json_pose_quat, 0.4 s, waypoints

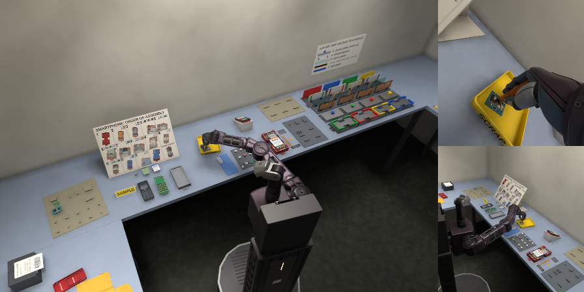R 639 164 866, 15 -4 -99, 97 17 14, 0, tips 14 35 103, 22 48 106, 5 45 105, -9 36 47, -18 35 43. Base. Camera -716 481 2276, 67 -20 -72, -27 -96 1
{"arm": {"position": [0.639, 0.164, 0.866], "rotation": [0.070, 0.642, 0.763, 0.035], "gripper": 0.000, "thumb": [0.014, 0.035, 0.103], "index": [0.022, 0.048, 0.106], "middle": [0.005, 0.045, 0.105], "ring": [-0.009, 0.036, 0.047], "little": [-0.018, 0.035, 0.043]}, "base": [0.000, 0.000, 0.000]}

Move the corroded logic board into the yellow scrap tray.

{"arm": {"position": [0.633, 0.163, 0.859], "rotation": [0.124, 0.638, 0.754, 0.096], "thumb": [0.014, 0.046, 0.099], "index": [0.019, 0.041, 0.104], "middle": [0.004, 0.040, 0.103], "ring": [-0.008, 0.036, 0.047]}}
